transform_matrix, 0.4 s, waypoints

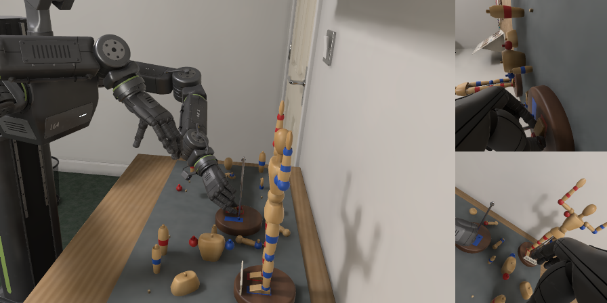R 529 -208 243, 0 0 -100, 100 0 0, 81, tips 13 -10 103, 18 89 104, 3 90 105, -11 90 102, -24 88 86. L 655 -42 41, 73 19 -65, -26 96 -1, 6, tips 13 -26 104, 13 -52 105, 6 -38 53, -8 -35 48, -18 -34 43. Base. Camera 892 -852 538, -29 88 -38, 94 33 6
right matrix: -0.001 1.000 -0.002 0.529 1.000 0.001 0.001 -0.208 0.001 -0.002 -1.000 0.243; gripper: 0.081; thumb: 0.013 -0.010 0.103; index: 0.018 0.089 0.104; middle: 0.003 0.090 0.105; ring: -0.011 0.090 0.102; little: -0.024 0.088 0.086
left matrix: -0.627 -0.264 0.733 0.655 -0.182 0.964 0.191 -0.042 -0.758 -0.013 -0.653 0.041; gripper: 0.006; thumb: 0.013 -0.026 0.104; index: 0.013 -0.052 0.105; middle: 0.006 -0.038 0.053; ring: -0.008 -0.035 0.048; little: -0.018 -0.034 0.043
base: 0.000 0.000 0.000

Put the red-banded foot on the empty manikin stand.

left matrix: -0.627 -0.264 0.733 0.655 -0.182 0.964 0.191 -0.041 -0.758 -0.014 -0.653 0.053; gripper: 0.012; thumb: 0.013 -0.021 0.104; index: 0.013 -0.056 0.105; middle: 0.006 -0.037 0.054; ring: -0.008 -0.034 0.048; little: -0.018 -0.033 0.043
